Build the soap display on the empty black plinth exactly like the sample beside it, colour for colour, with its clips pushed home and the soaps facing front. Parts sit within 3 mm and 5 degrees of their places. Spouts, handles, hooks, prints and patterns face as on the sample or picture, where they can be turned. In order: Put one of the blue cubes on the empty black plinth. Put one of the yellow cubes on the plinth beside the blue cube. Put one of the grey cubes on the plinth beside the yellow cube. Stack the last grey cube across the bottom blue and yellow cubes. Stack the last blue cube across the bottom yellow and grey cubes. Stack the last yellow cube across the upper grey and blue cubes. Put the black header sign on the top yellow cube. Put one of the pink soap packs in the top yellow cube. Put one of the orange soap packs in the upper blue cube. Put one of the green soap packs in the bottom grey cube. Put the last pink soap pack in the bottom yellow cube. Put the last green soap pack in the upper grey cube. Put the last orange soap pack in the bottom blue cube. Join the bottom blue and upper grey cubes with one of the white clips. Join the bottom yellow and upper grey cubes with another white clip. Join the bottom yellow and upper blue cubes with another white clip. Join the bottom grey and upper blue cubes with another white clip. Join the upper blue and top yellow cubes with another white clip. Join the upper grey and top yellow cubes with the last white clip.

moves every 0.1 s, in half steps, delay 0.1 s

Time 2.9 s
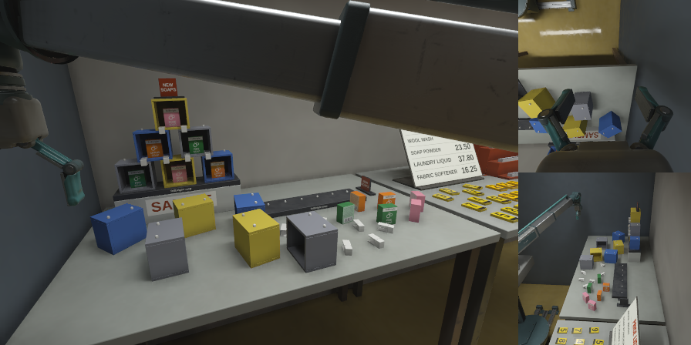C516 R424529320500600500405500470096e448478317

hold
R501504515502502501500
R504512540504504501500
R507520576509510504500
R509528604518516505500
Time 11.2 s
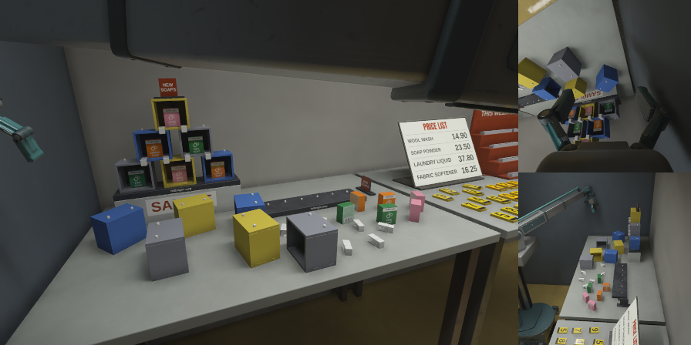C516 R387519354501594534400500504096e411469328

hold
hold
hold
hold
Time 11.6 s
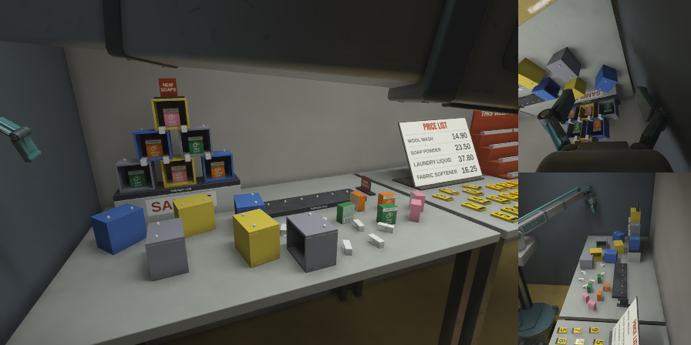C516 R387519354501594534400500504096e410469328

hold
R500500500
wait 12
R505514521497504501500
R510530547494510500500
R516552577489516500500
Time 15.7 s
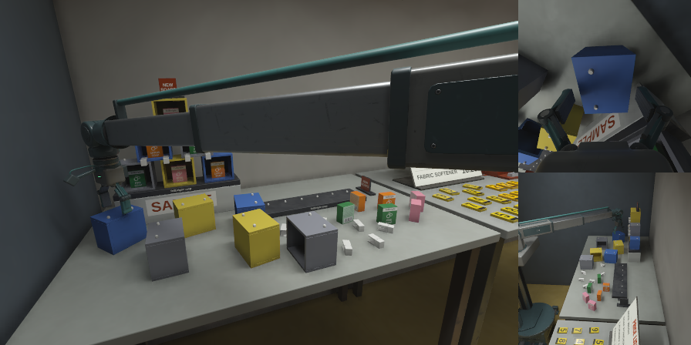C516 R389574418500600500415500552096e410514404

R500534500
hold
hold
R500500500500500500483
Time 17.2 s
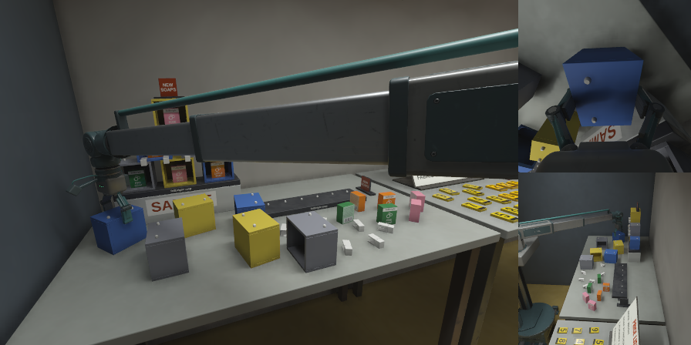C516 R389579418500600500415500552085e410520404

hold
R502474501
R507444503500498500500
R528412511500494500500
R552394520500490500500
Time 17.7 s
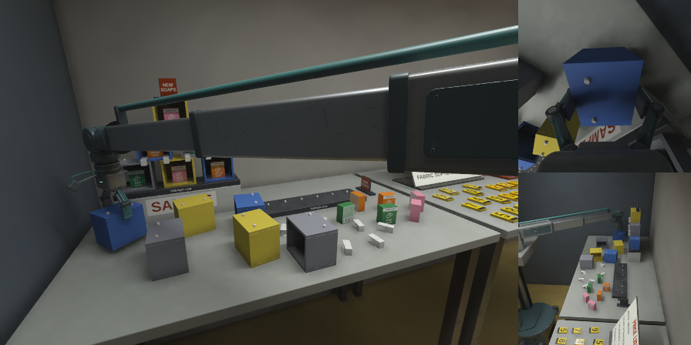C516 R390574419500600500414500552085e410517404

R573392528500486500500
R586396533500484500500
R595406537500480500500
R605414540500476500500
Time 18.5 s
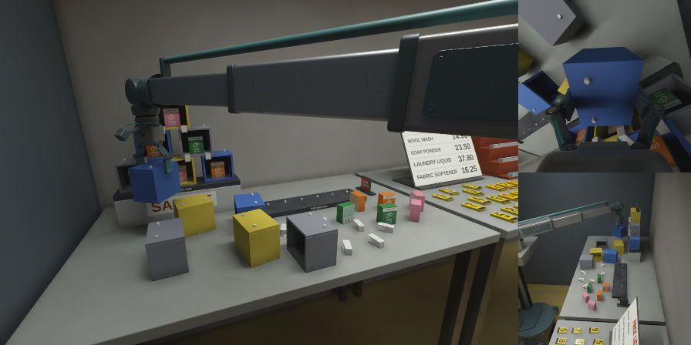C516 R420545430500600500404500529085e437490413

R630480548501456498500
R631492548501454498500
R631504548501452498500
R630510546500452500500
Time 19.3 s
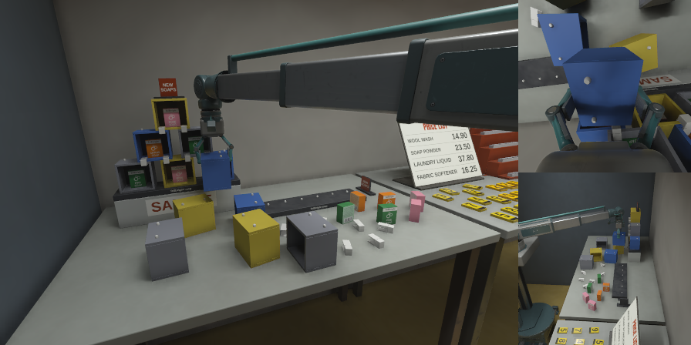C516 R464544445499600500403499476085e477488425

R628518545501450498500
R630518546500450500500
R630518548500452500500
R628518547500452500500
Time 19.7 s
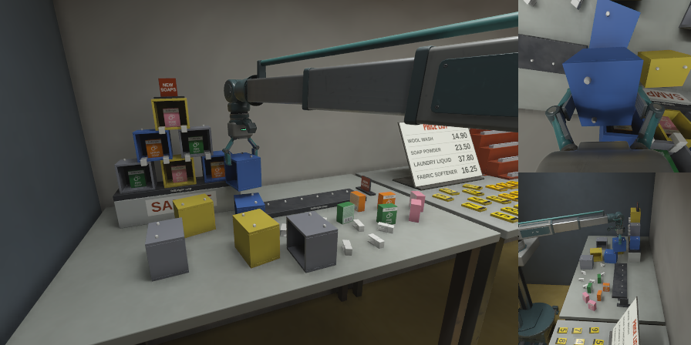C516 R485547453500600500414500449085e497491431

R626518546501452498500
R627518544501452498500
R627518544501452498500
R627520544500450500500
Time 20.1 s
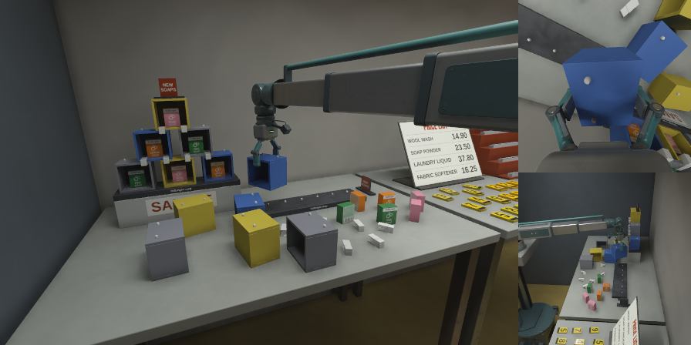C516 R506551460500600500431500428085e516494437

R624522545500450500500
R624522545500450500500
R622522545501452498500
R622520545501452498500
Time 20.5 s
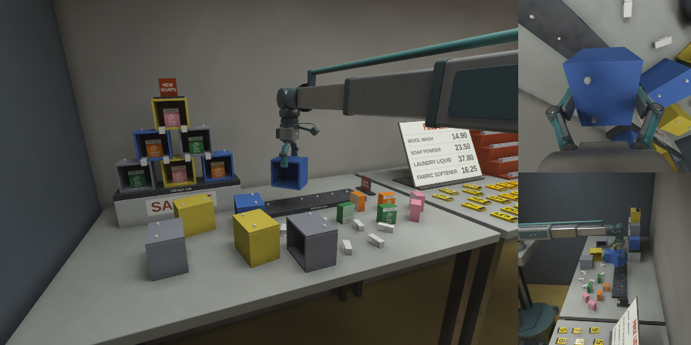C516 R527554467499600500454499411085e534497444

R620522544501452498500
R620522544500452500500
R620524544500452500500
R620524544502450501500
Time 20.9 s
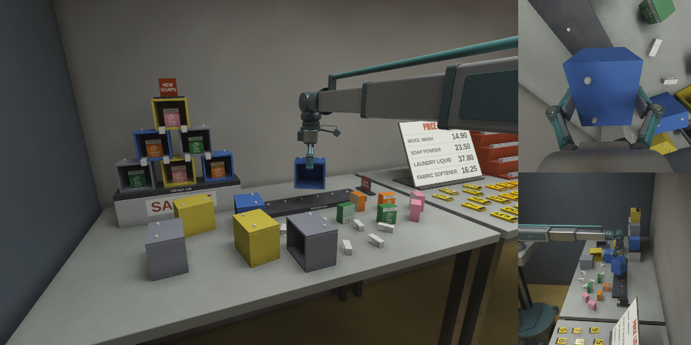C516 R547558475500600500480499402085e552500450

R618524543502450501500
R618524543500450500500
R618526543501452498500
R612530543501454498500
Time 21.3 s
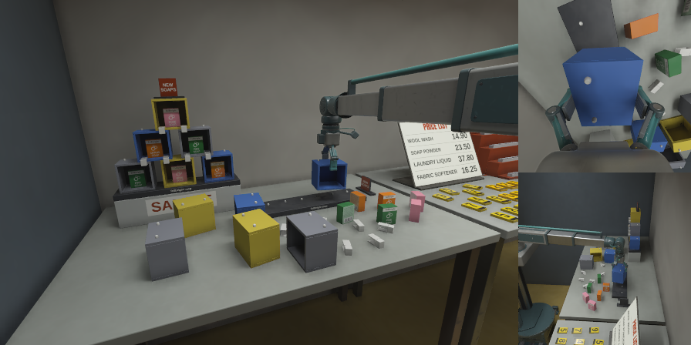C516 R567562482499600500509500400085e570504456

R588542534501464498500
R558550522500476500500
R531540510500488500500
R511522504
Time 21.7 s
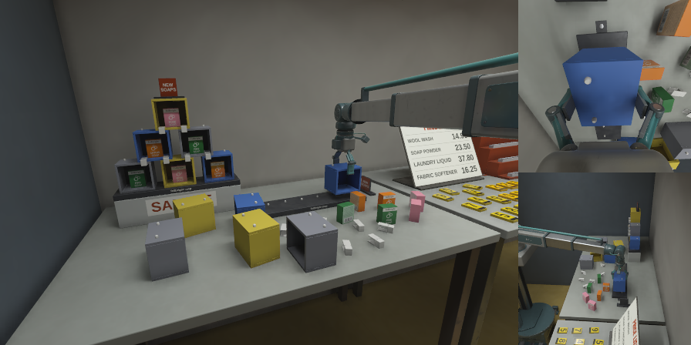C516 R581569487500600500528500404085e583510462

hold
hold
hold
R500506500
R500512500
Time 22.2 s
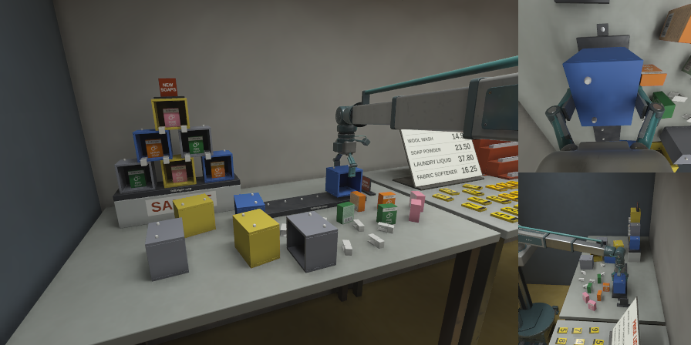C516 R582571487500600500529500404085e585512463

R499518502
R499518502
hold
hold
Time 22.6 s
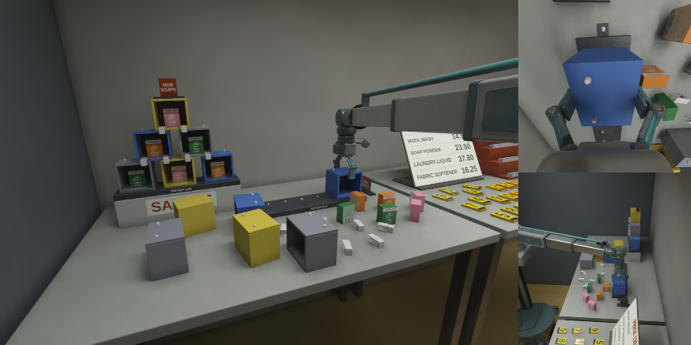C516 R582574488500600500529500404085e585515463

hold
R500502500501500498511
hold
hold
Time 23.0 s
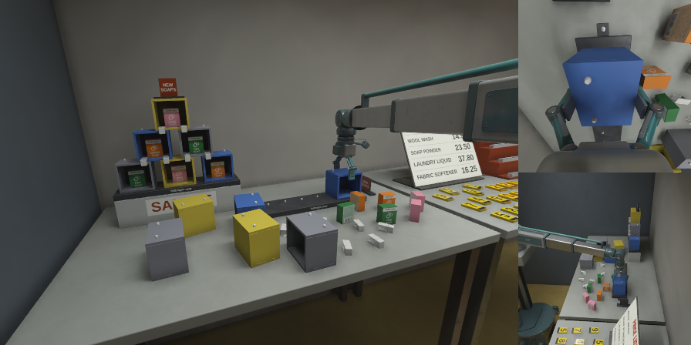C516 R582574487500600500529500404085e584515463

hold
hold
hold
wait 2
R499472497
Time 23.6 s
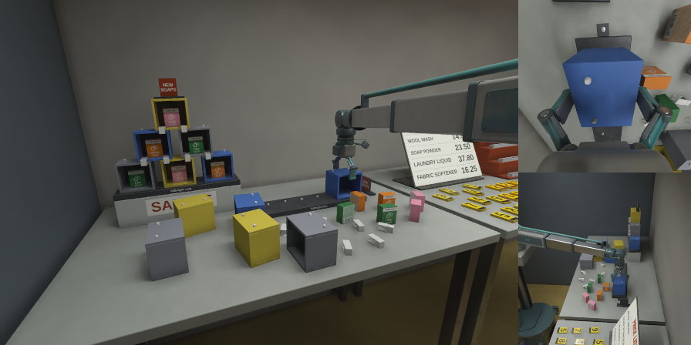C516 R582574488500600500529500404096e584515463

R491446490500504500500
R464438465500516500500
R433452436499528502500
R409468414500538500500
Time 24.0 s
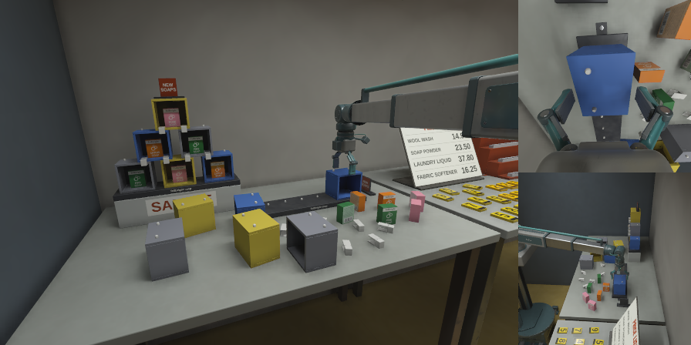C516 R580568486500600500527500404096e583510461

R398480403500544500500
R396486398500546500500
R396488398499546502500
R396490398499546502500
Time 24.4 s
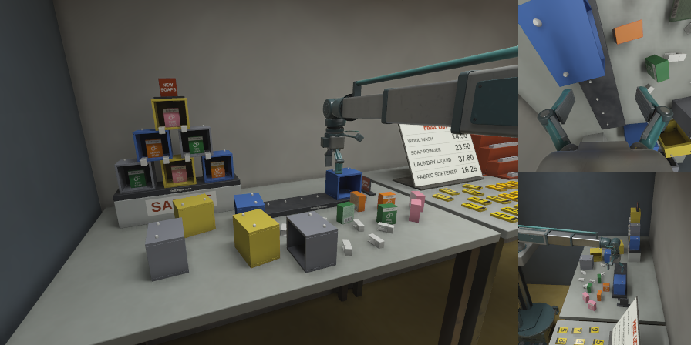C516 R564563471500600500503500400096e569506446

R396492398499546502500
R396494398500546500500
R396498396500546500500
R398502397500548500500
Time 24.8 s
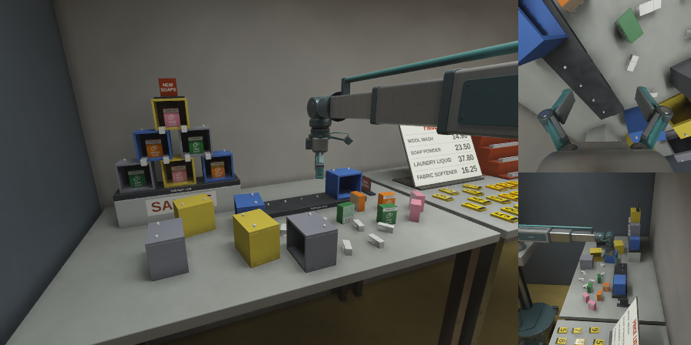C516 R547562454500600500477500403096e554504430

R399506395499548502500
R399508395499548502500
R400510393499548502500
R400510393499548502500
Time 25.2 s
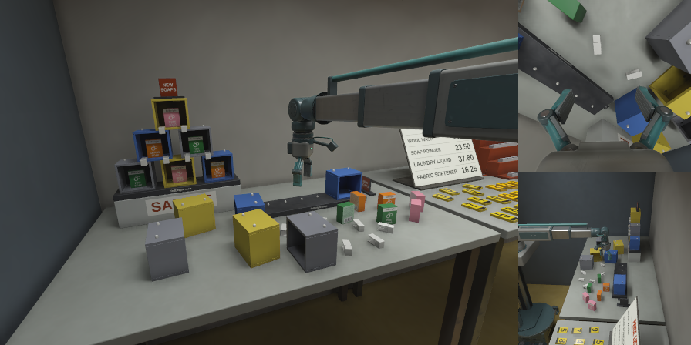C516 R530563437500600501452501413096e540505414

R402510394497548501500
R402508394497546501500
R402508394498546499500
R400508391500546500500
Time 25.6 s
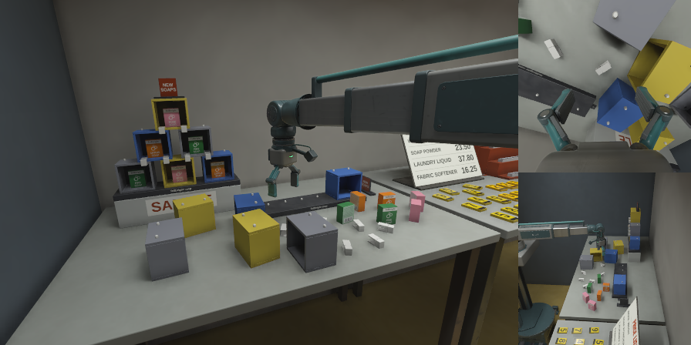C516 R513564419500600500430500429096e526506398

R405510395500546500500
R422520414499538502500
R443530437499528502500
R466526466499516502500
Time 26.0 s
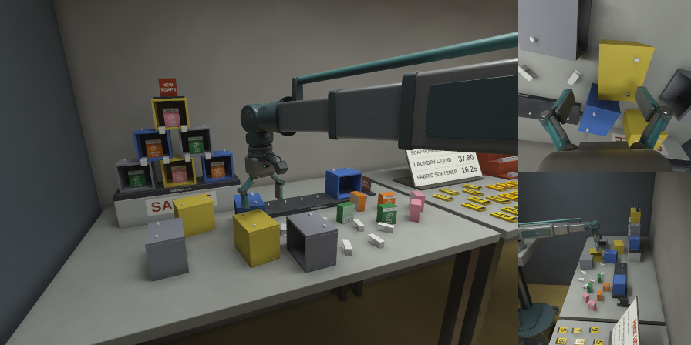C516 R497566402501600500414501449096e513508383

hold
hold
hold
hold
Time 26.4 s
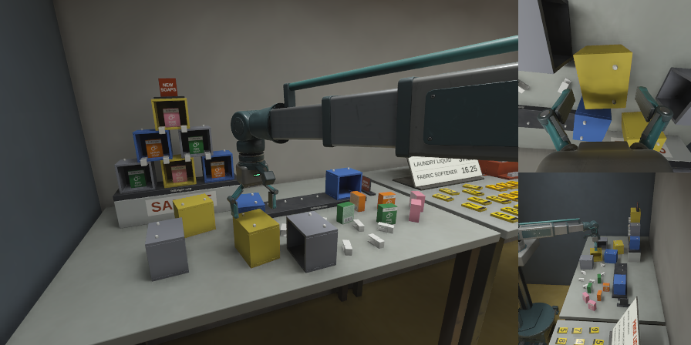C516 R493569398500600500411500455096e509510379

R501520498
R501540498
R500556500
R499556502
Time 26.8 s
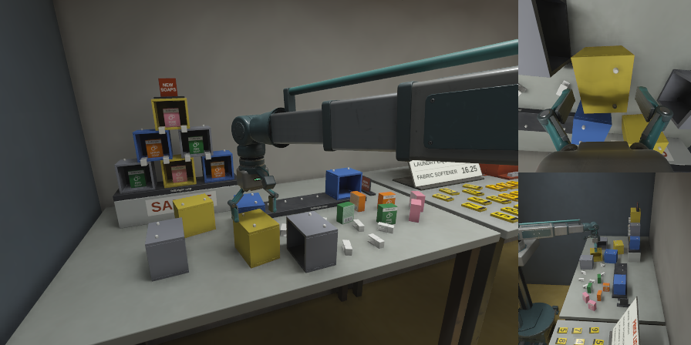C516 R493573398500600500411500455096e509513379

R500540500
hold
hold
R500502500500500500483
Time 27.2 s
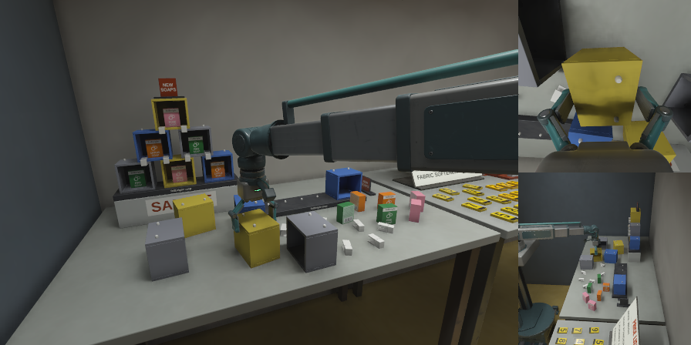C516 R493579398500600500411500455096e509519379

R500500500
hold
hold
hold
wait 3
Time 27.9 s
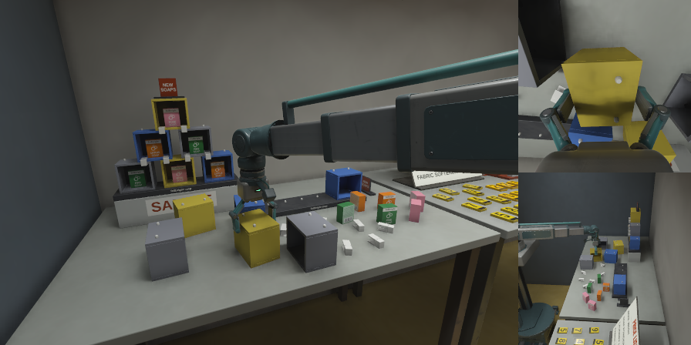C516 R493579398500600500411500455088e509519379

hold
hold
R500500500500500500493
R500500500500500500504
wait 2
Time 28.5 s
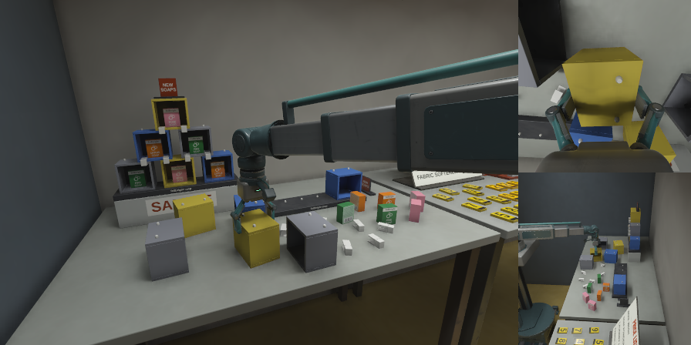C516 R493579398500600500411500455085e509519379

hold
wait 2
R500474500500502500500
R502446501500504500500
R507408505500512500500
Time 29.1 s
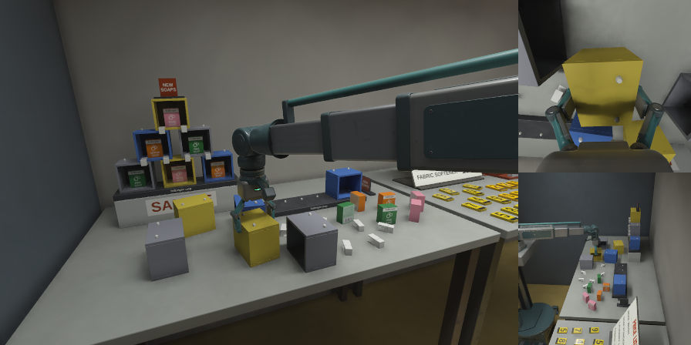C516 R493578398500600500410500456085e509518379

R515384510500520500500
R526374521500532500500
R536378533500542500500
R552396554500554500500
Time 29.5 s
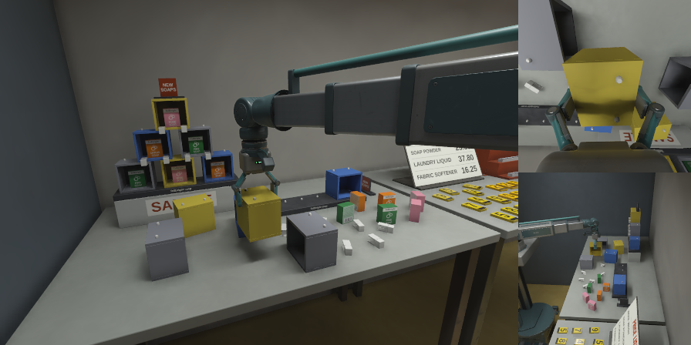C516 R496559400500600500405500467085e511504380

R566420574500560500500
R576454591500564500500
R582484600500564500500
R582510604500562500500
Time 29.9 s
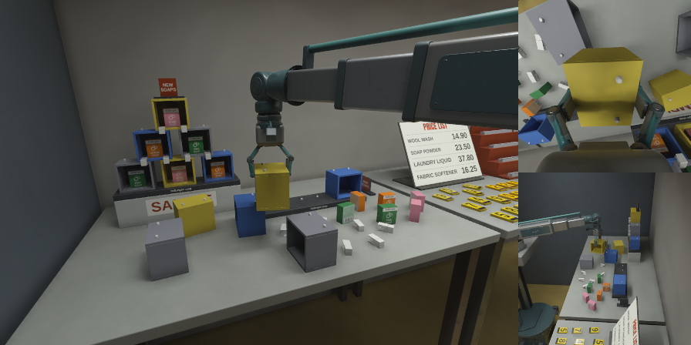C516 R506547412500600500400500501085e519492390

R581526606500560500500
R578534609500558500500
R575536610500558500500
R573534612501560498500
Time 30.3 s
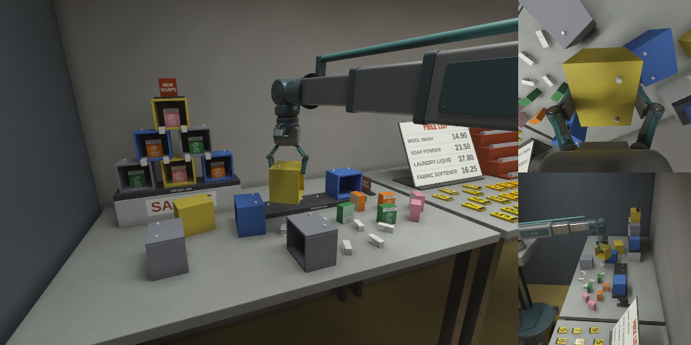C516 R520551430499600499406500535085e531494406

R571534611501562498500
R570534613501562498500
R568534614500564500500
R567534616502564501500
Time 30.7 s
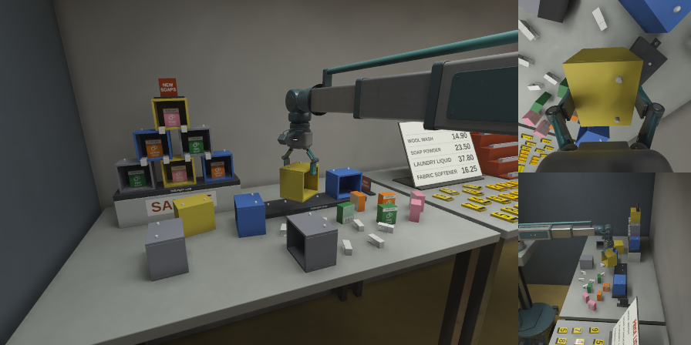C516 R532557448500600499425500566085e540499423

R565534615502564501500
R563536614501564498500
R559540608501562498500
R545548584501548498500
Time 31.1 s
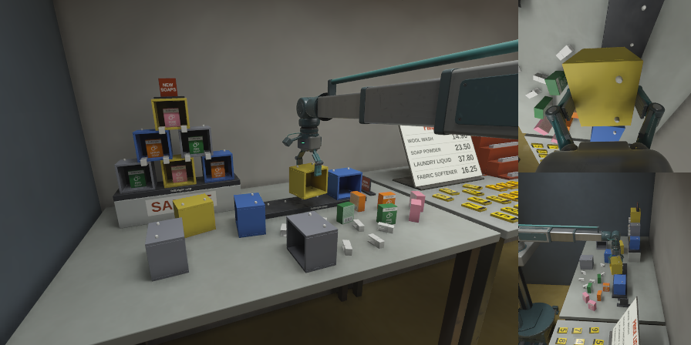C516 R543563467500600500454500589085e549504441

R529554554500530500500
R514540525
R505520508502506501500
R501506503
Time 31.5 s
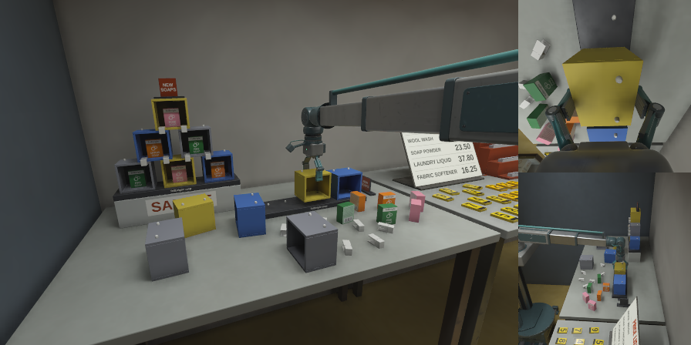C516 R548571477500600499470501595085e554512453

hold
hold
R500506500500498500500
R499512502
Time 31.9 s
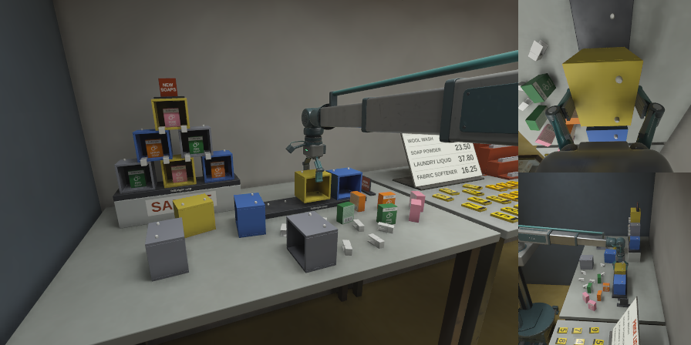C516 R548571477500600500471500596085e554512452

R499516502
R499516502
R500510500
hold
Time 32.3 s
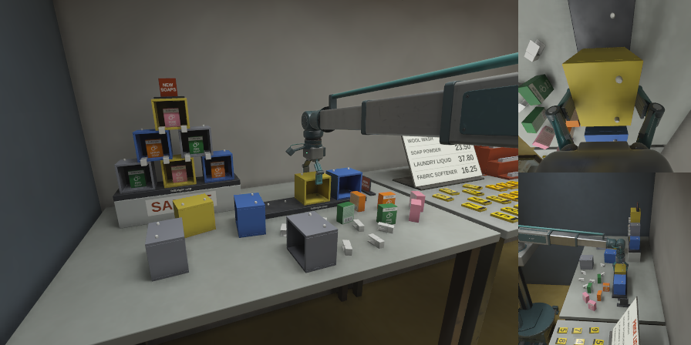C516 R548574477500600500470500595085e554515453

hold
R500502500500500500511
hold
hold
hold
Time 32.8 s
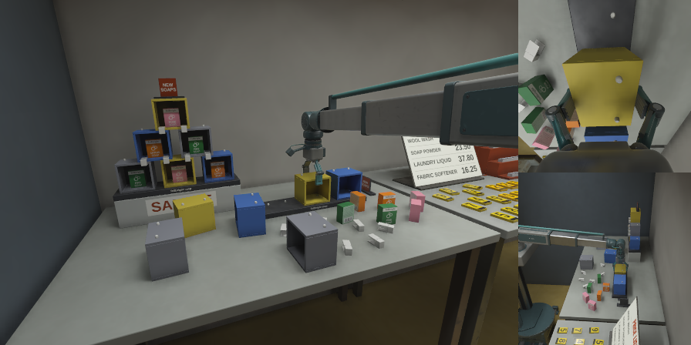C516 R548574477500600500470500595087e554515453

hold
hold
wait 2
R498474499
R493450495500496500500
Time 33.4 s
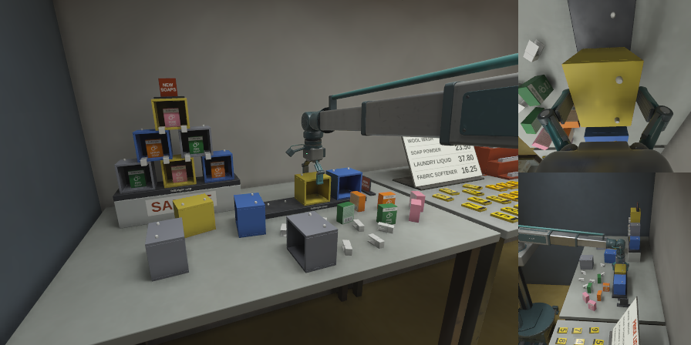C516 R548574477500600500470500595096e554515453

R466440472500484500500
R435450447500472500500
R408464426500462500500
R397474418500456500500
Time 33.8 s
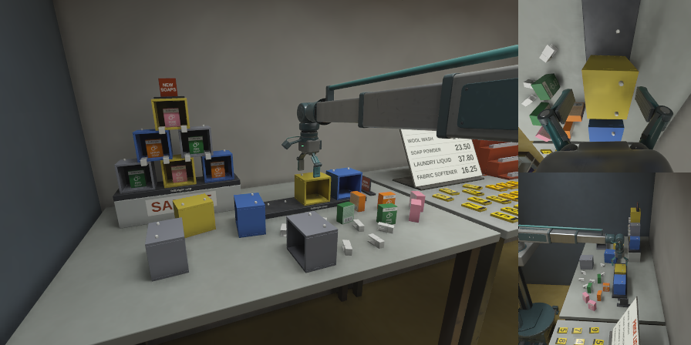C516 R541566472500600500461500592096e550508449

R394480414500454500500
R392484413500454500500
R392486413500454500500
R392488413500454500500
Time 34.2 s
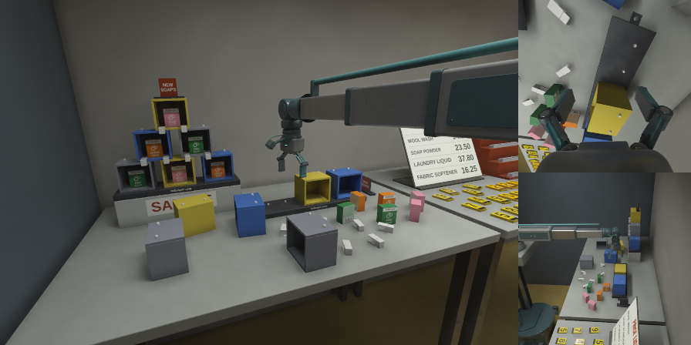C516 R524562458500600501439500579096e535505436

R392490413500454500500
R392492413498456499500
R389494415497458501500
R389498415499458502500
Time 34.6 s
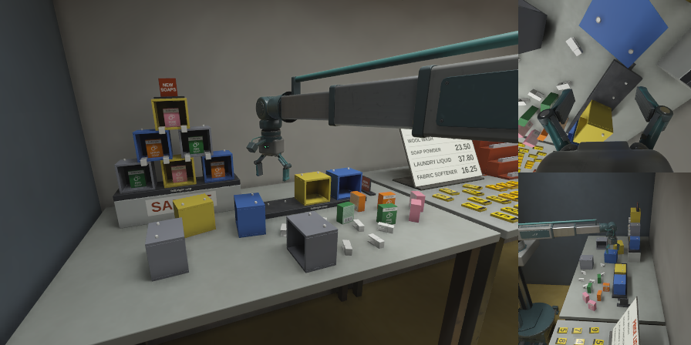C516 R505561444501600501420500560096e519503423

R392502413499458502500
R392506413500458500500
R392508413500458500500
R390510413500458500500
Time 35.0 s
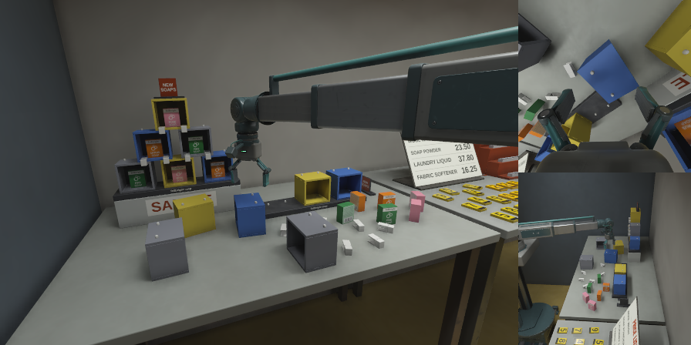C516 R487561430500600501408500539096e504503411

R391510411499456502500
R393510412499456502500
R393510412497456501500
R393510412498456499500
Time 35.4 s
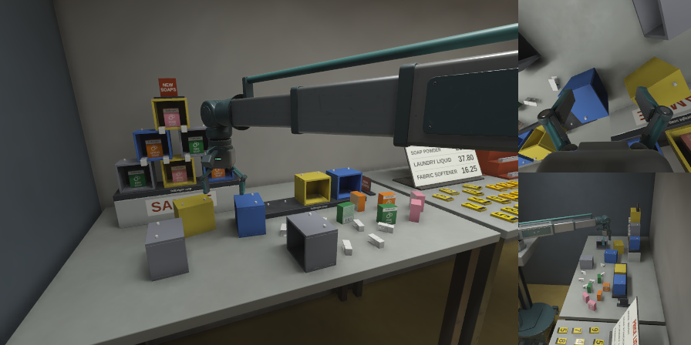C516 R469562415500600501401500515096e488505398

R393510410498454499500
R393510410500454500500
R395510410499452502500
R398514414499454502500
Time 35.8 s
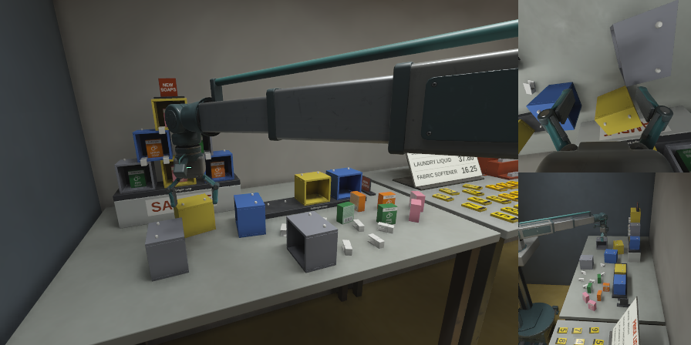C516 R451564401501600500401501489096e472506386

R418524430499462502500
R440532449500474500500
R467526470500486500500
hold
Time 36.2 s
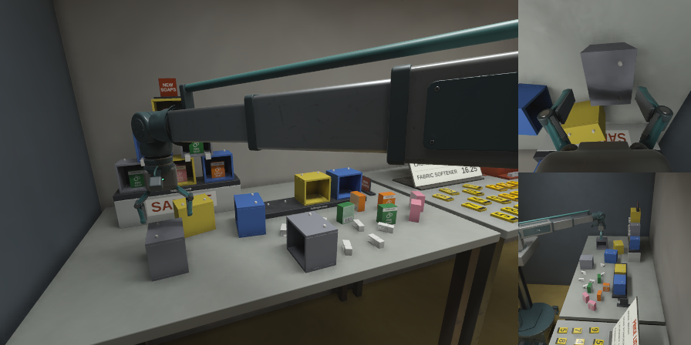C516 R438568390500600500405500468096e459509376

R495504496
hold
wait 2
R500520500
R499540502498498499500
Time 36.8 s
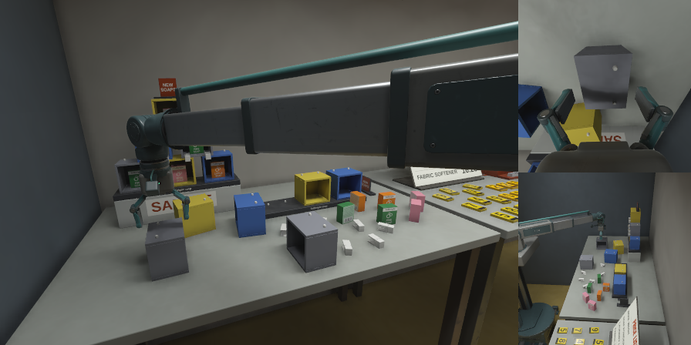C516 R436569388500600500406500467096e457511374

R499556502
R499556502
R500538500
R501520498
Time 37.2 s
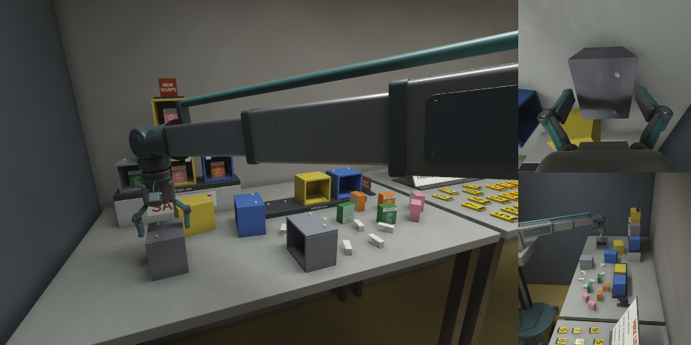C516 R436577389500600499406500466096e457517375

hold
R500502500502500501483
hold
R500500500
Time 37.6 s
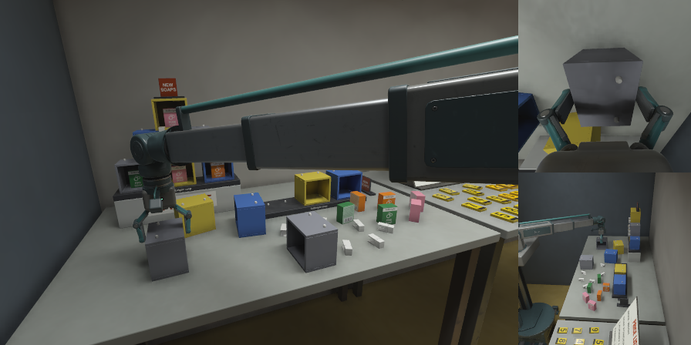C516 R436579389500600500406500466096e457519375

hold
hold
hold
R500500500500500500493
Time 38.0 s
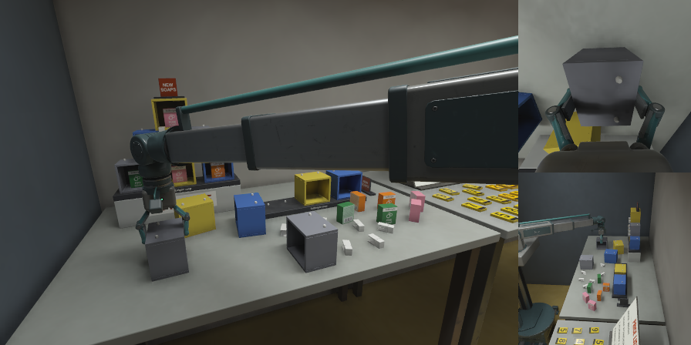C516 R436579389500600500406500466085e457519374

R500500500500500500504
hold
hold
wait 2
R502472501
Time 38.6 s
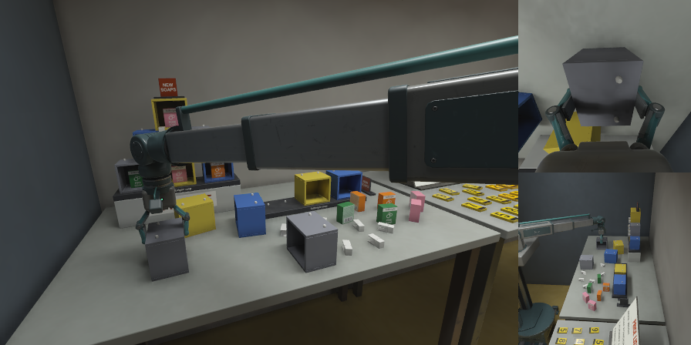C516 R436579389500600500406500466085e457519374

R509444504
R532414510500502500500
R559402520500504500500
R580402533500512500500
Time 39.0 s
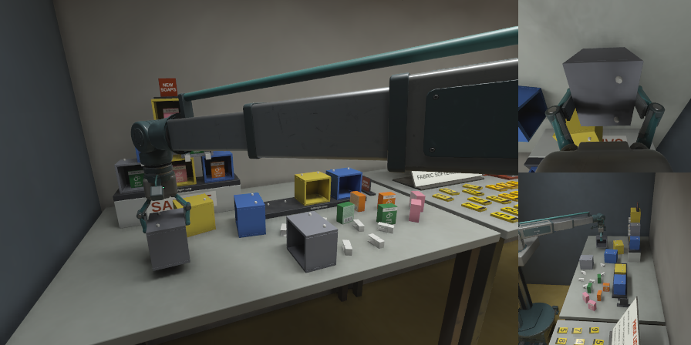C516 R439570390500600500406500467085e458513375

R592408546500520500500
R597420559500530500500
R600428568500540500500
R600442579500548500500
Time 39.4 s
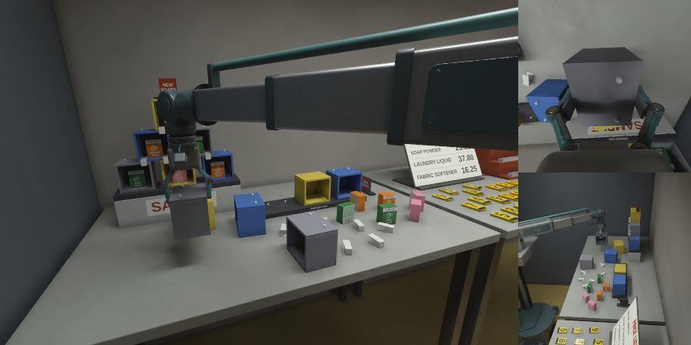C516 R454555397500600500402500478085e471500380

R600450586500556500500
R599462594498562499500
R598468597500568500500
R595476603501572498500
